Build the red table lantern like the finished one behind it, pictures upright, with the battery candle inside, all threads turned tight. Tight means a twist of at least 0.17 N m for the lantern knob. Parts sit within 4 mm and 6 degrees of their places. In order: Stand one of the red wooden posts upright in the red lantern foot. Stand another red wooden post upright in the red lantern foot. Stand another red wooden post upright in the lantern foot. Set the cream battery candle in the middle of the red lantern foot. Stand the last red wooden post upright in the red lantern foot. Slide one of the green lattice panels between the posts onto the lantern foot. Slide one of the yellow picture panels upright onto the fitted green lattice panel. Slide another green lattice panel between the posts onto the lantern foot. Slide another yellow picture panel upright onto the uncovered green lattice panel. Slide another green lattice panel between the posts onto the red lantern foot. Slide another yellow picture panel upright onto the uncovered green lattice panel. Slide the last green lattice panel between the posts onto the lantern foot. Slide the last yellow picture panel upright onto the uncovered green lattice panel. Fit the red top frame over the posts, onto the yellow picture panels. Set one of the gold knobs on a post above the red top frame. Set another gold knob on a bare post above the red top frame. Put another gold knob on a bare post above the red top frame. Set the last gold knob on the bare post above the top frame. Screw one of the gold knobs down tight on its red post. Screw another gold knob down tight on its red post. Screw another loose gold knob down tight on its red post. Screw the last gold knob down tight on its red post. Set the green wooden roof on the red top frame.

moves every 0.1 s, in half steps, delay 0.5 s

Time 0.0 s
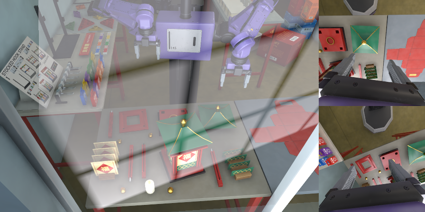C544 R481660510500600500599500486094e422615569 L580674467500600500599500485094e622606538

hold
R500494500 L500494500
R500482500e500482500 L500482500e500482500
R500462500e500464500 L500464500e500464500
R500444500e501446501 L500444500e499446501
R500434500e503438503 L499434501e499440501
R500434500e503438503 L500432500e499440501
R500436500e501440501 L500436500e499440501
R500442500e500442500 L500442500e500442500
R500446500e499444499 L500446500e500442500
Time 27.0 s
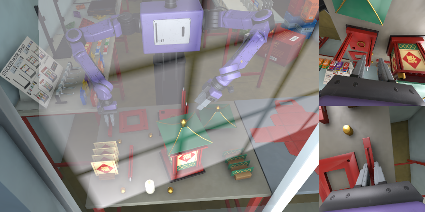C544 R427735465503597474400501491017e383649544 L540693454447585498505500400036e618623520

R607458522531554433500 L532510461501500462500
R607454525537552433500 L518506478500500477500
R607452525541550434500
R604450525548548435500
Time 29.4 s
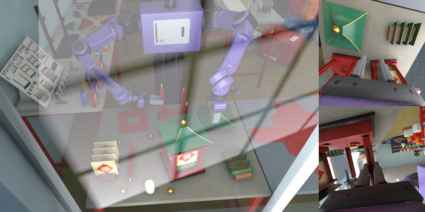C544 R498710482596526505495500600017e391660533 L556697436500600500505500400036e592618508

R501500499
R501502499499500499500
R504502498
R503504500
R503506500
R500512500
R500514500
R500516500
hold
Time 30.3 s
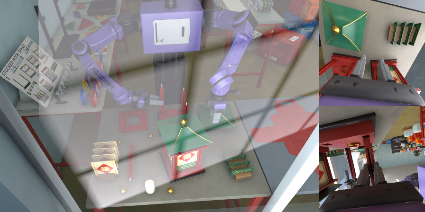C544 R498710482597526505495500600017e391660533 L556697436500600500505500400036e592618508

R500508500
hold
hold
R500510500
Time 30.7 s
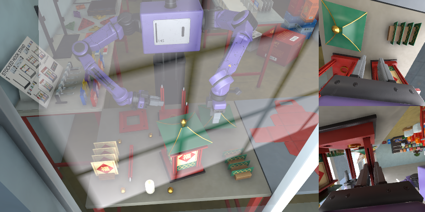C544 R499712482597525505495500600017e391661532 L556697436500600500505500400036e592618508

R500520500
R500528500
R500528500
R500520500
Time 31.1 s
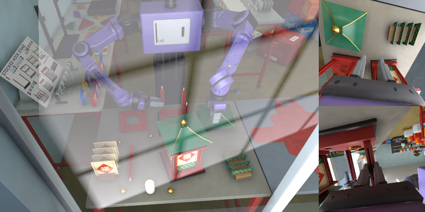C544 R499713482597526505495500600017e392662532 L556697436500600500505500400036e592618508

R500512500500500500519
hold
hold
hold
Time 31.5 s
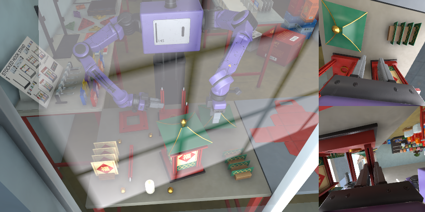C544 R499716482597525505495500600017e392663532 L556697436500600500505500400036e592618508

hold
hold
R499498501
R486496500
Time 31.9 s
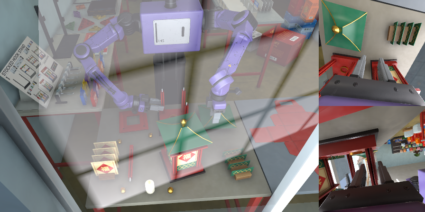C544 R499718482597525505495500600036e393664531 L556697436500600500505500400036e592618508

R470492499
R448486497
R435480496499498501500
R436480486500500508500
